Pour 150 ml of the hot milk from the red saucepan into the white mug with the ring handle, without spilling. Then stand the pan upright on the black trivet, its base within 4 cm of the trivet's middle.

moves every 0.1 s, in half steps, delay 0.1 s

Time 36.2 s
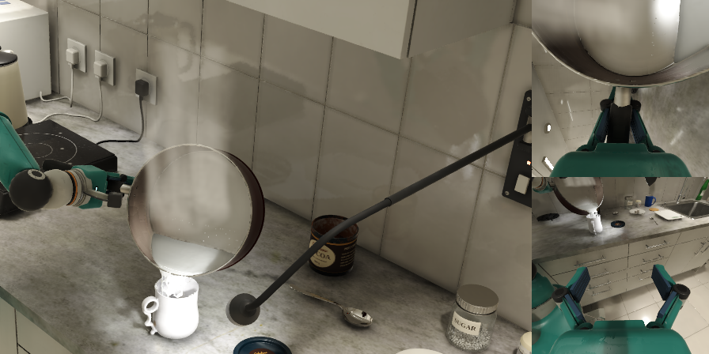C526 R387711493585524547549498413096e282669501 L449695623565526571489596476004e367675638

L497490497
L497490497501500490500
hold
L497490497501500490500
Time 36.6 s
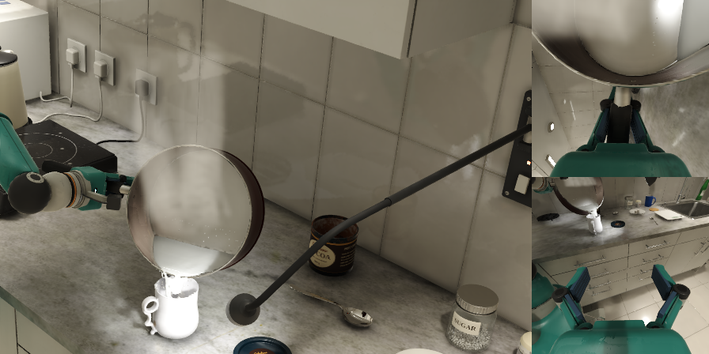C526 R387711493585524547549498413096e282669501 L449695622565524572489597478004e368675638

L496490499499500489500
L500494506490500491500
L504498516481500494500
L504500520475500499500
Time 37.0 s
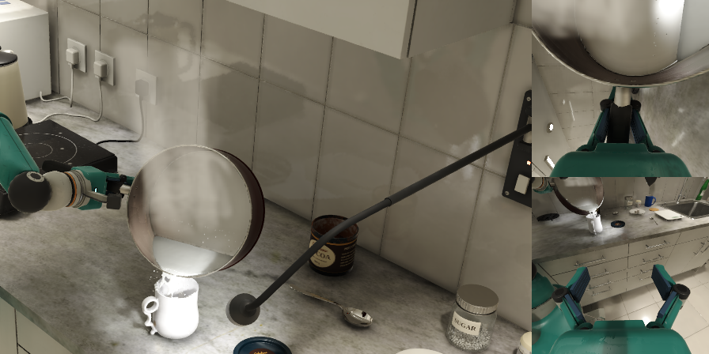C526 R387711493585524547549498413096e282669501 L449696624565528571488596473004e366675639

L504500520473500500500
L503498518474500496500
L502498513479500494500
L500494506486500491500
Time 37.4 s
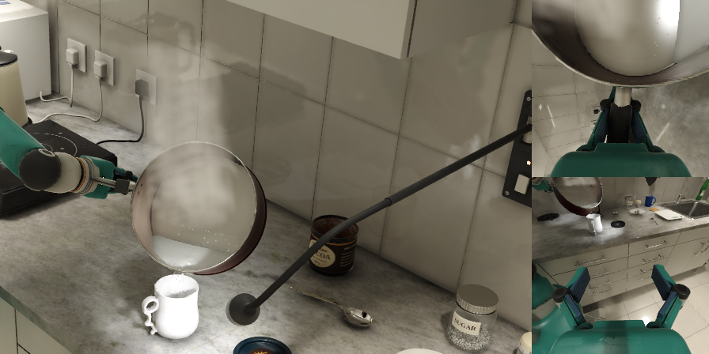C526 R387711493585524547549498413096e282669501 L450697628563543565483589458004e361676639

hold
hold
L498492499
hold
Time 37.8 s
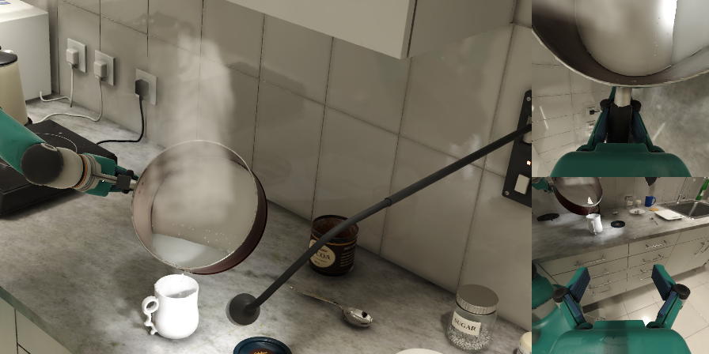C526 R387711493585524547549498413096e282669501 L450697628563544564483588456004e361676639

hold
hold
hold
hold
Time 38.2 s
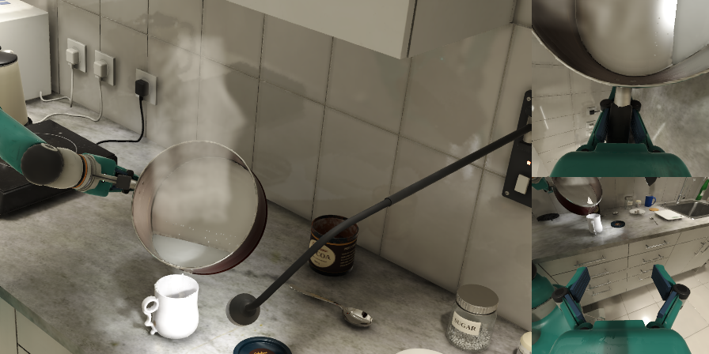C526 R387711493585524547549498413096e282669501 L450697628563544564483588457004e361675639

hold
hold
hold
hold
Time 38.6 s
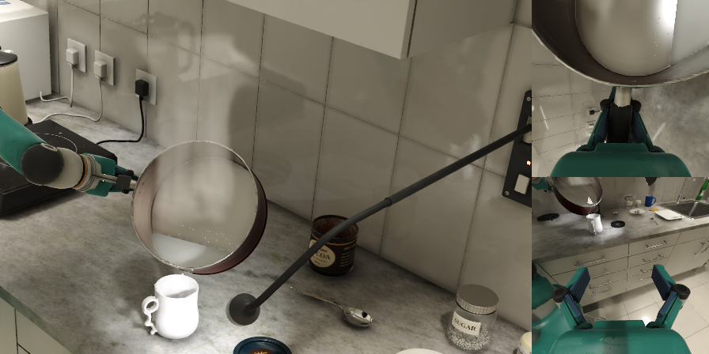C526 R387711493585524547549498413096e282669501 L450697628563544564483588457004e361675639

hold
hold
hold
hold
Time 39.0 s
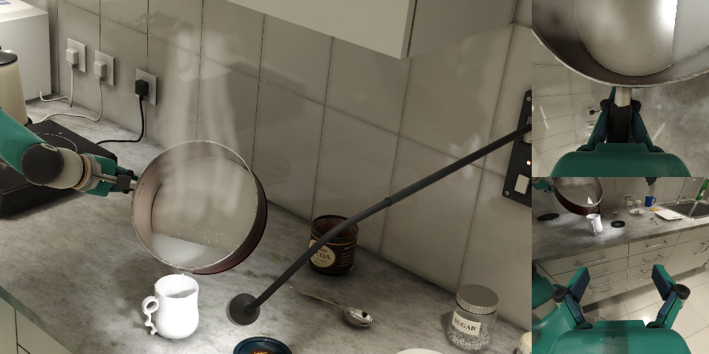C526 R387711493585524547549498413096e282669501 L450697628563544564483588457004e361675639

hold
hold
hold
hold
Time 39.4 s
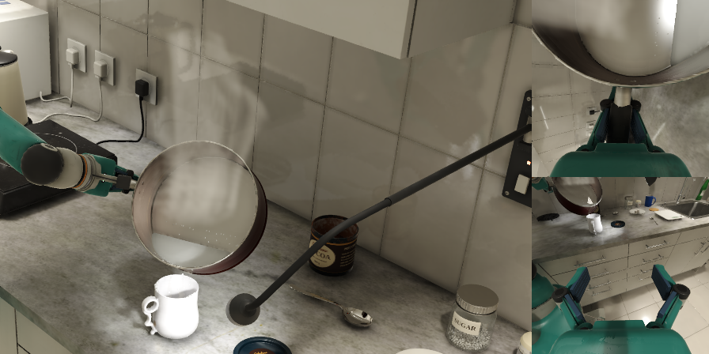C526 R387711493585524547549498413096e282669501 L450697628563544564483588457004e361675639

hold
hold
hold
hold
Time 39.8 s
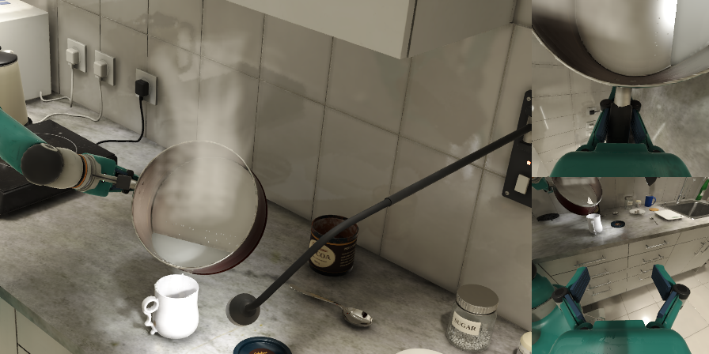C526 R387711493585524547549498413096e282669501 L450697628563544564483588457004e361675639

hold
hold
hold
hold
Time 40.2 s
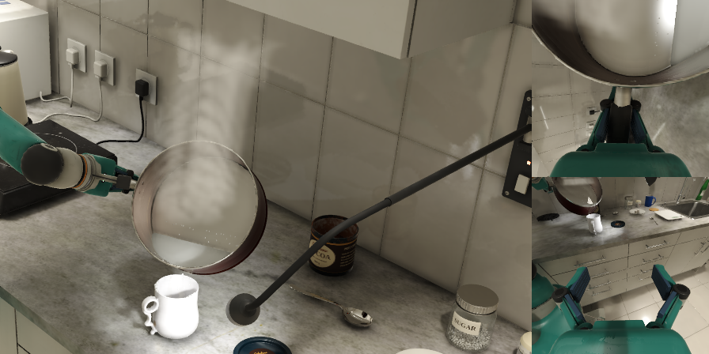C526 R387711493585524547549498413096e282669501 L450697628563544564483588457004e361675639

hold
hold
hold
hold
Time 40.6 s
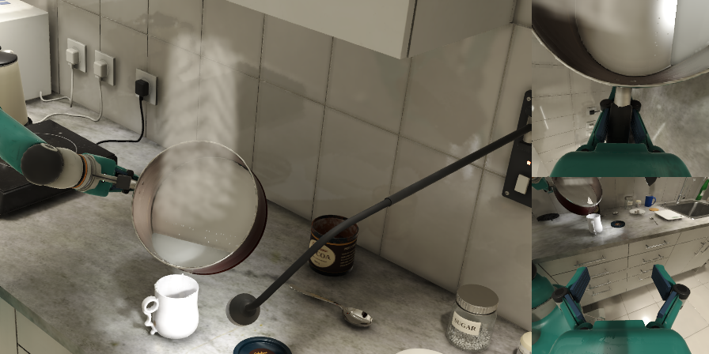C526 R387711493585524547549498413096e282669501 L450697628563544564483588457004e361675639

hold
hold
hold
hold
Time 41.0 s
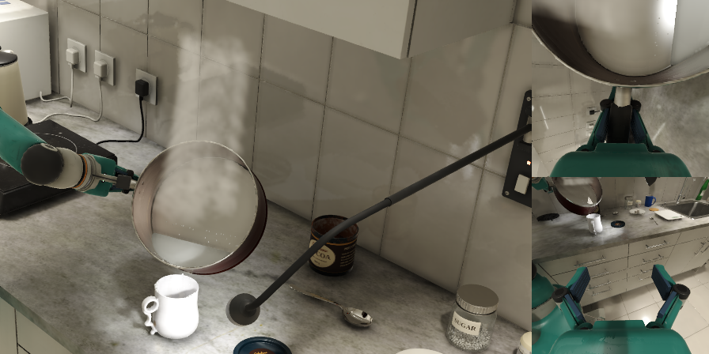C526 R387711493585524547549498413096e282669501 L450697628563544564483588457004e361675639

hold
hold
L497490497501500490500
L495488496508498488500
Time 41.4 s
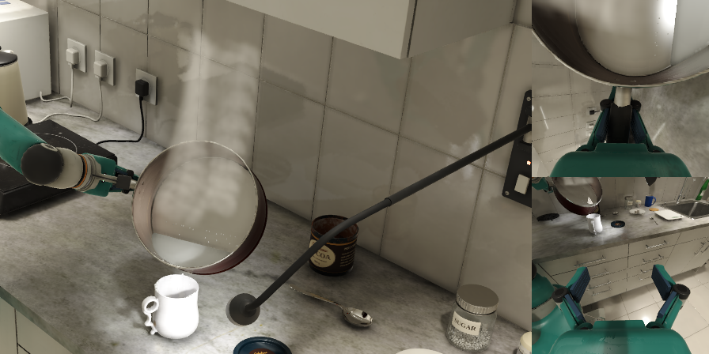C526 R387711493585524547549498413096e282669501 L450697628563543565483589457004e361676639

L495486494512498487500
L497484491513500485500
L496482486515502486500
L492484485515500486500
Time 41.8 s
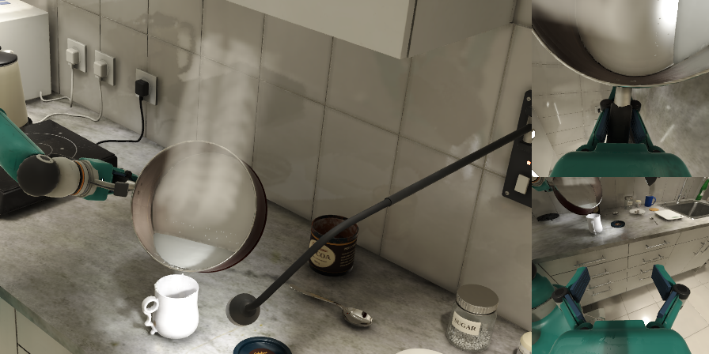C526 R387711493585524547549498413096e282669501 L450696626564533569486594468004e364675639

L492486485513500485500
L495488488510500486500
L496488492506500487500
L495490494504500489500
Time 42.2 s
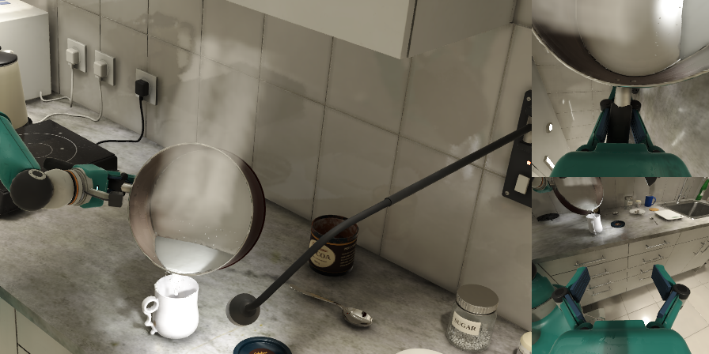C526 R387711493585524547549498413096e282669501 L449695623565524572489597478004e367675638

L497490495
hold
L500492506492498493500
L502496513485500495500
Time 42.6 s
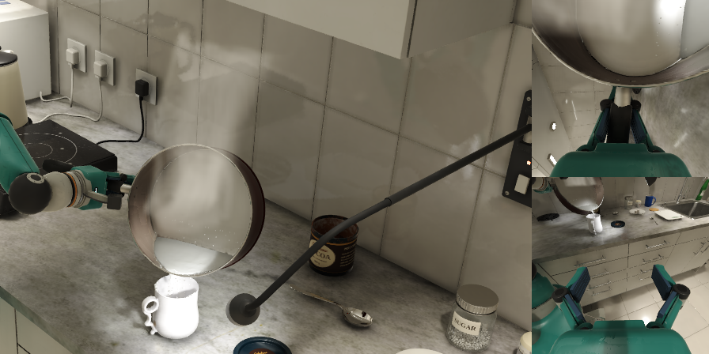C526 R387711493585524547549498413096e282669501 L449695623565524572489597477004e367675638

L504500520478500497500
L504502522473500498500
L502500520474500496500
L502498513478500495500
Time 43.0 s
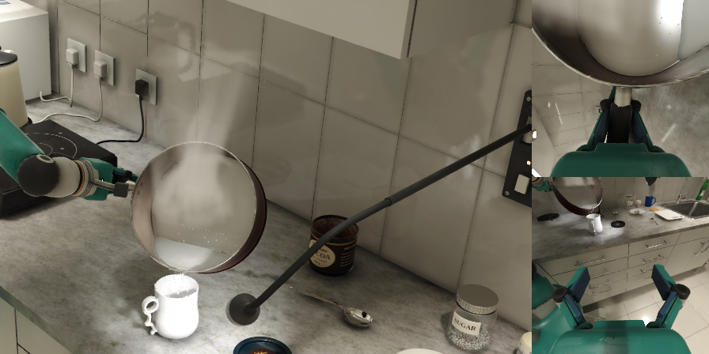C526 R387711493585524547549498413096e282669501 L450696628563539567483591462004e362675639

L500494506
L497492501494500492500
hold
hold
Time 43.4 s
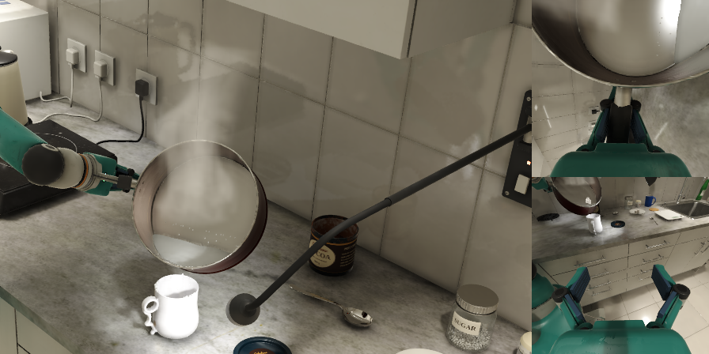C526 R387711493585524547549498413096e282669501 L450697629563543565482589458004e361675639

hold
hold
hold
hold
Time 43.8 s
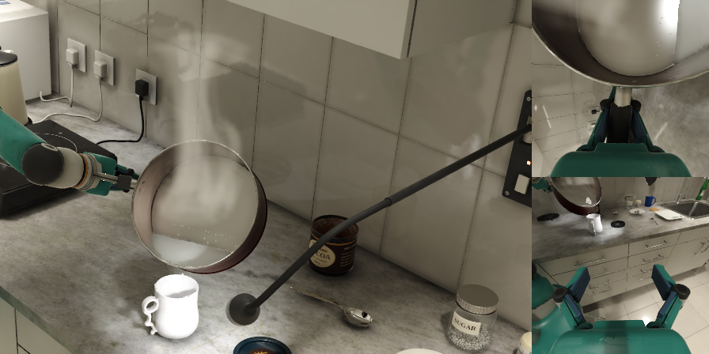C526 R387711493585524547549498413096e282669501 L450697629563543565482589458004e361675639

hold
hold
hold
hold
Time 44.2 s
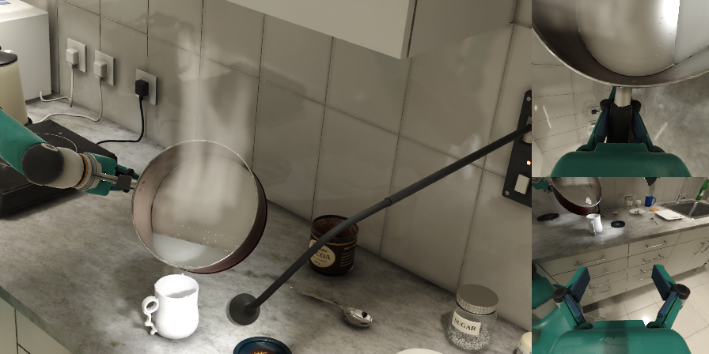C526 R387711493585524547549498413096e282669501 L450697629563543565482589458004e361675639

hold
hold
hold
hold
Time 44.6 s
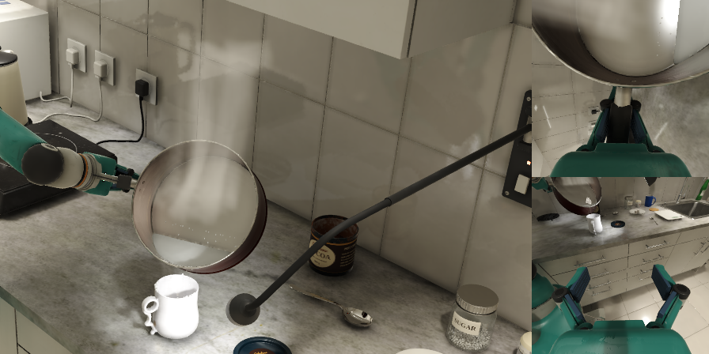C526 R387711493585524547549498413096e282669501 L450697629563543565482589458004e361675639

L499490502494500492500
L499488504490498493500
L496486511483496493500
L495486517481492494500
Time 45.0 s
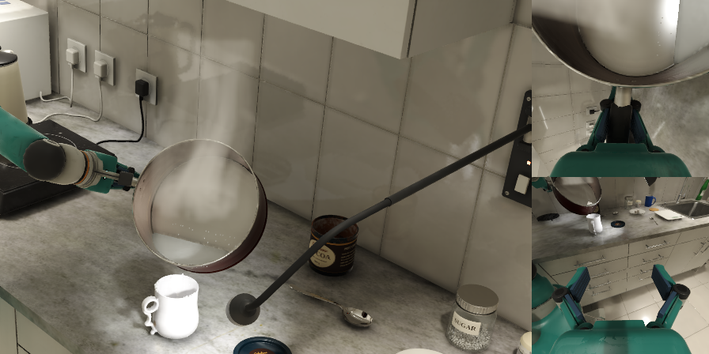C526 R387711493585524547549498413096e282669501 L451696630561548563481586453004e360675638

L488488526476486495500
L484492531475480494500
L481496534475476492500
L480498531477474493500
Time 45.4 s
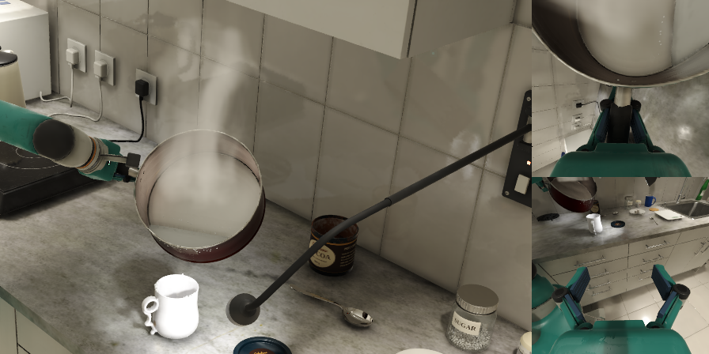C526 R387711493585524547549498413096e282669501 L448696636551560562486577438004e357674635

L480500530479474494500
L481500528480474492500
L483502528480474490500
L483502528483474488500
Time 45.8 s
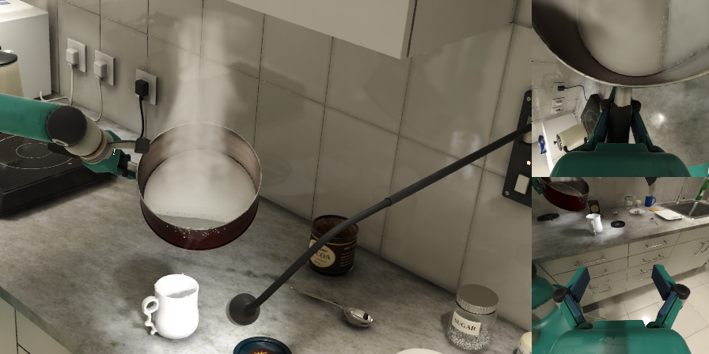C526 R387711493585524547549498413096e282669501 L444698643537570562499567425004e356671629

L485502527485472489500
L490504526485470487500
L492504525485472487500
L494504525486472485500
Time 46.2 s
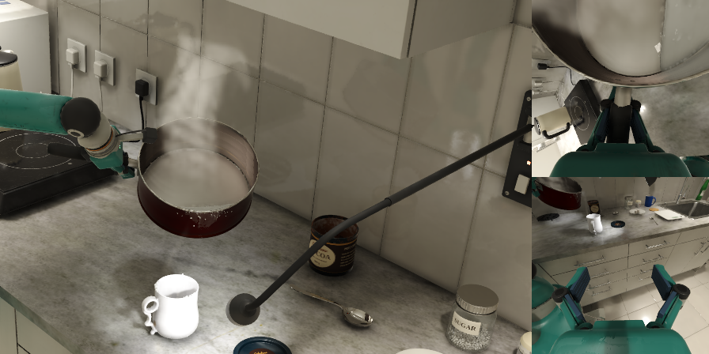C526 R387711493585524547549498413096e282669501 L442702649523577559519556419004e358669623

L496504526488472486500
L498504527490470486500
L502504528490472484500
L504504528490472484500
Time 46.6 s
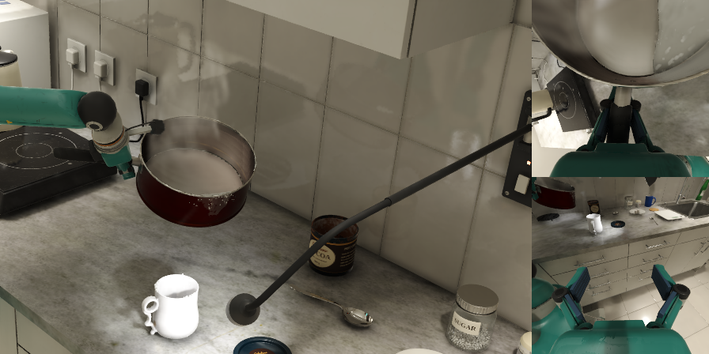C526 R387711493585524547549498413096e282669501 L442705655514582556537548420004e363666618

L506504529492470485500
L510506528495470484500
L512506529495470482500
L513504531495472484500
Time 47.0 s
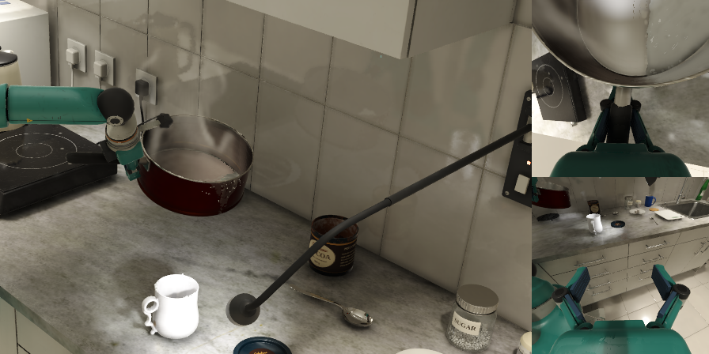C526 R387711493585524547549498413096e282669501 L444708661506586551557539428004e371666615

L515504534496472484500
L518506535499470483500
L522506536499470483500
L524506539499470483500
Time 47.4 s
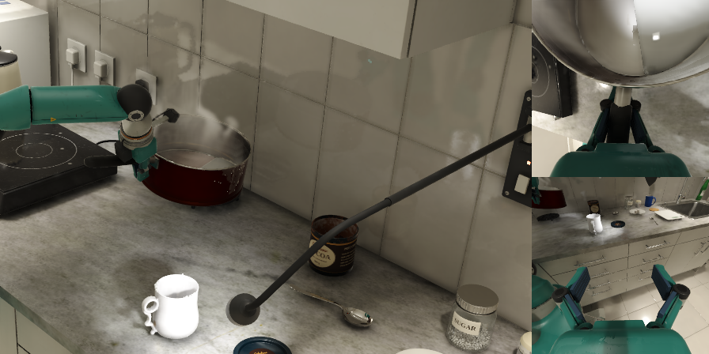C526 R387711493585524547549498413096e282669501 L448712669500589545574531440004e382667616

L525508541501470484500
L526506544503470484500
L528506544505470485500
L529508547505470485500
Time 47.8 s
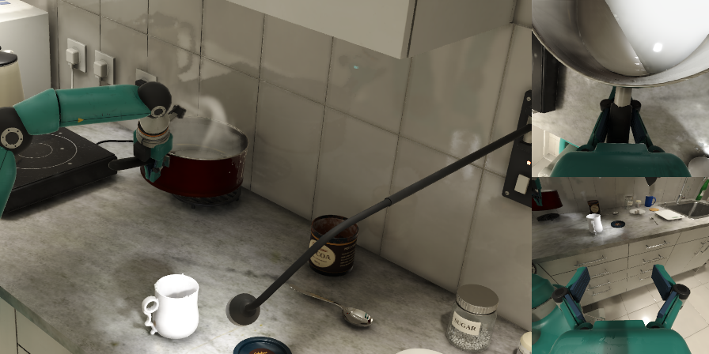C526 R387711493585524547549498413096e282669501 L454716678495592540588523458004e394672621

L529508547507474485500
L527506542508478488500
L521502534510482488500
L516500528509486490500
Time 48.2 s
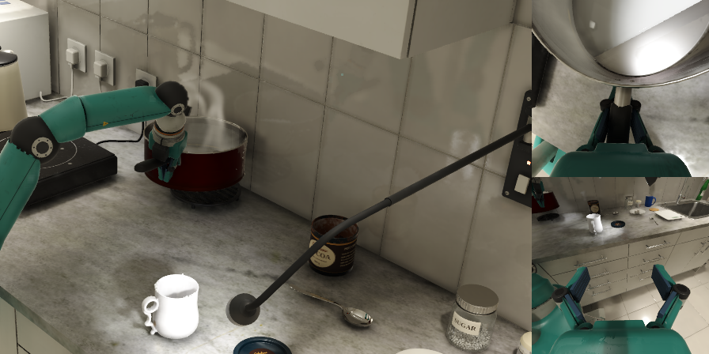C526 R387711493585524547549498413096e282669501 L460720686493593536595517475004e404678627

L511498520511490493500
L507498513510492495500
hold
hold
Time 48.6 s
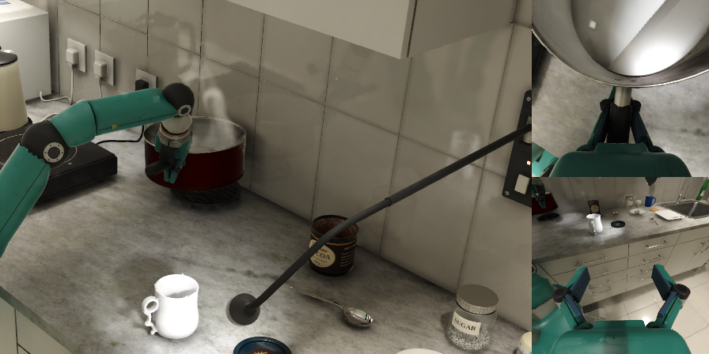C526 R387711493585524547549498413096e282669501 L461722689493593535597514480004e406681629

L499486502515500500500
L500488500516500501500
L500488500516502501500
L500488500511502499500
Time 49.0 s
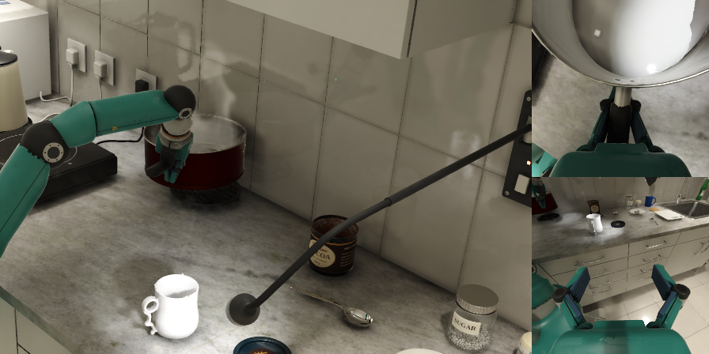C526 R387711493585524547549498413096e282669501 L461722689492592539597517480004e406680628

L499486502511500499500
hold
hold
L501488498511500497500
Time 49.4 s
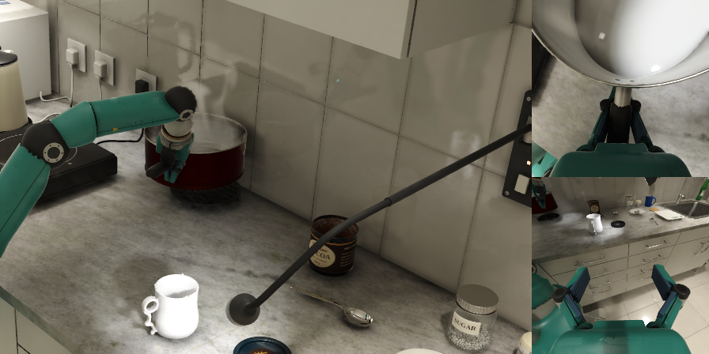C526 R387711493585524547549498413096e282669501 L462722689491591540596518480004e406680628

hold
L501490503511500499500
L506494506
L510502507
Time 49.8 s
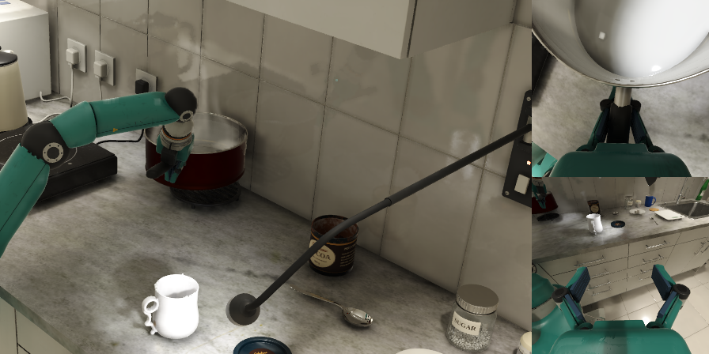C526 R387711493585524547549498413096e282669501 L462723690491591541596519480004e407681628

L512512508509500499500
L509522505
L505526504
L503524503
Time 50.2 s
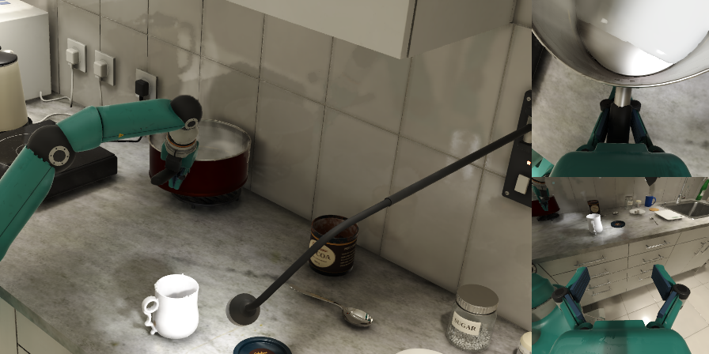C526 R387711493585524547549498413096e282669501 L464729691490591541596520480004e409682629

L499522502509500499500
L500520500
L500516500
L500510500
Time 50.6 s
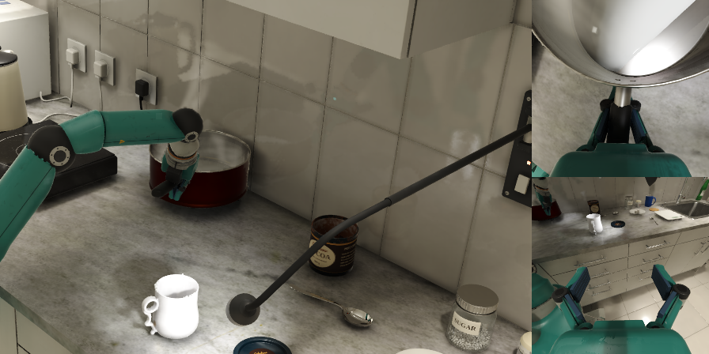C526 R387711493585524547549498413096e282669501 L464736691489591540596520480004e409683630

L500506500
L500502500
L500498500
L501494498506500495500
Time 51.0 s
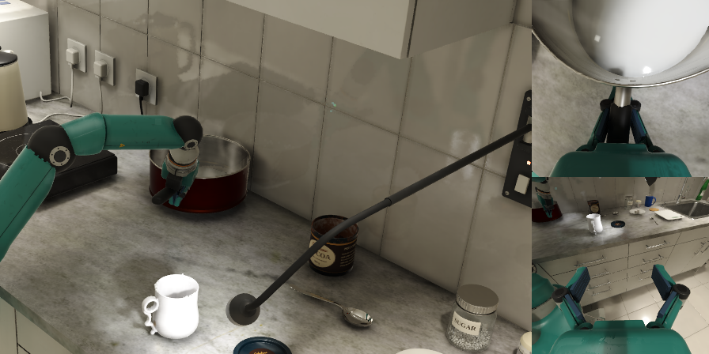C526 R387711493585524547549498413096e282669501 L464738691489590542596520480004e409682630

hold
hold
L499490497509500497500
hold
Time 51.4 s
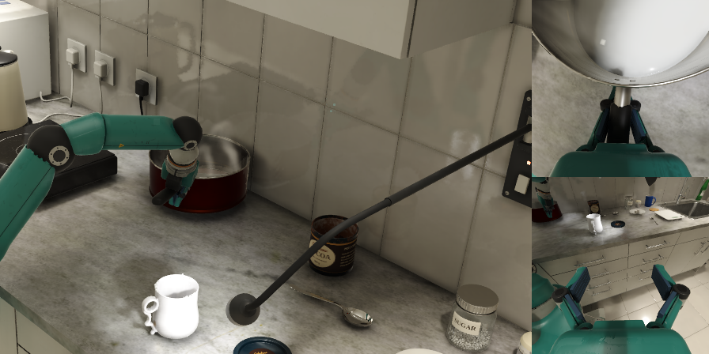C526 R387711493585524547549498413096e282669501 L464739691490590542596520480004e408682629

L500490500507500498500
hold
L499490502
hold
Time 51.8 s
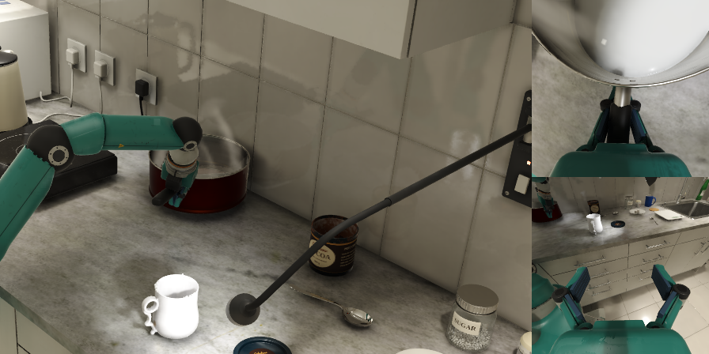C526 R387711493585524547549498413096e282669501 L464739691490590542596520480004e408682629

hold
L499496502500500500540
L499496502500500500540
L499498502503498499540
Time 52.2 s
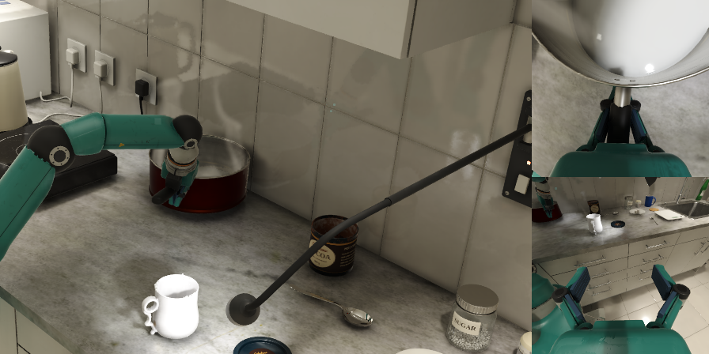C526 R387711493585524547549498413096e282669501 L464738691490591540596520479004e409683630

L498498499503498499540
L498498499503498499540
L498498499503498499540
L501498498501500498540
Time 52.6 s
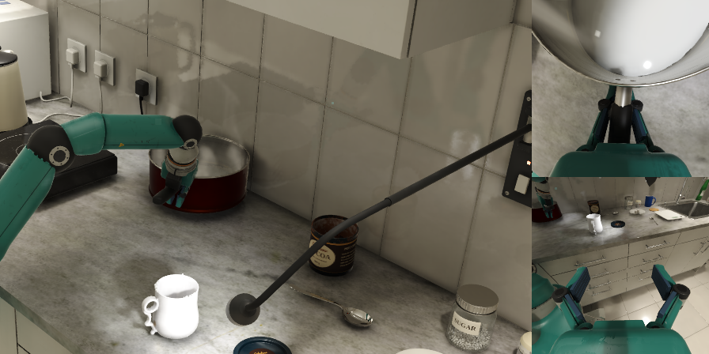C526 R387711493585524547549498413096e282669501 L464738691490591541596520480022e409682630

L501500498500500500534
hold
hold
hold
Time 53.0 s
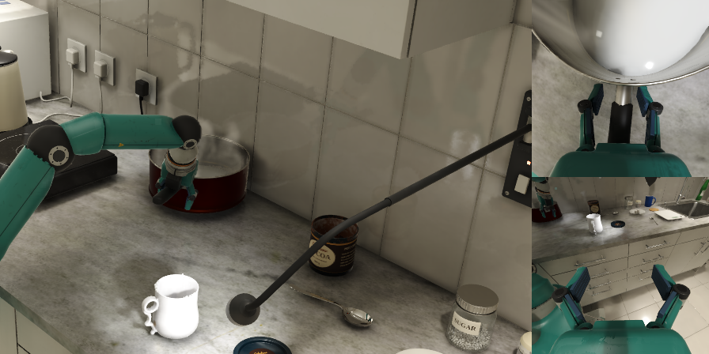C526 R387711493585524547549498413096e282669501 L464738691490591541596520480056e409682630

hold
L501494498
L502486494500500500500
L502468488
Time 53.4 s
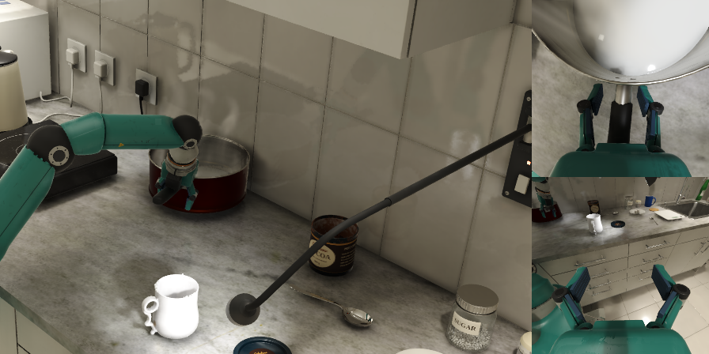C526 R387711493585524547549498413096e282669501 L464737690490591541596520480056e409682629

L503448478
L500432466504500499524
L496424459513498498500
L492422458522498496500
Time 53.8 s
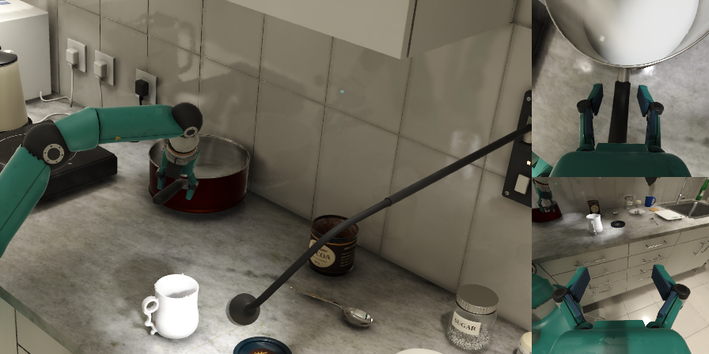C526 R387711493585524547549498413096e282669501 L464725684491589545596520481057e406679626

L490424457528500496500
L488428457531500495500
L488430457531500495500
L487432460528500496500
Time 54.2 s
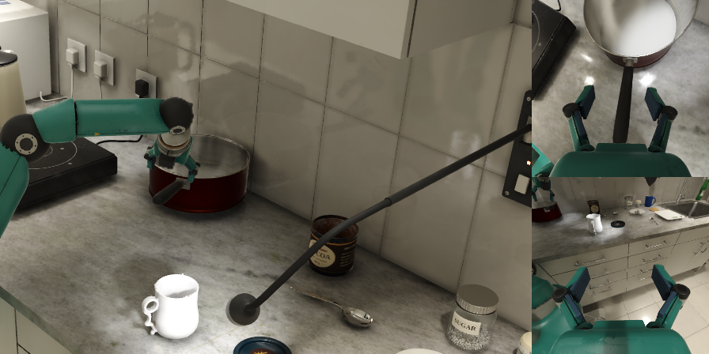C526 R387711493585524547549498413096e282669501 L462709674494577563597520486080e397672619

L490438465526500496500
L492450472522500496500
L496466480515500498500
L497480489509500499500
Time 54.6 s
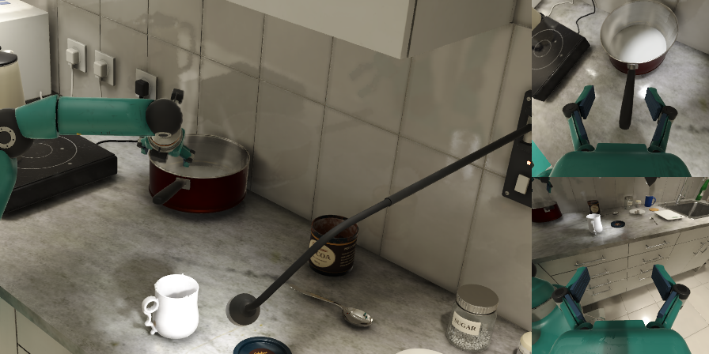C526 R387711493585524547549498413096e282669501 L460699668496566575598519488080e392670618

hold
hold
L499498502
hold
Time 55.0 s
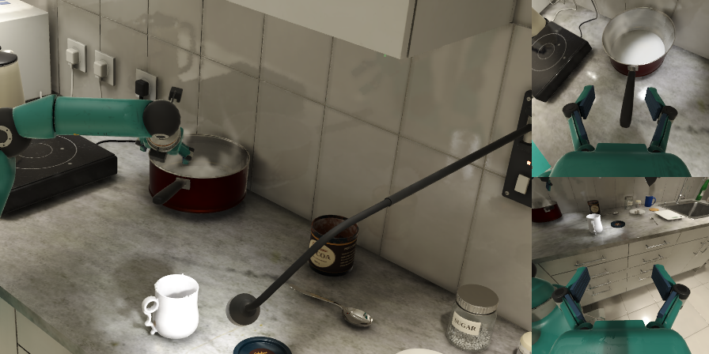C526 R387711493585524547549498413096e282669501 L460698668496565576598519489080e391670618

hold
hold
hold
hold
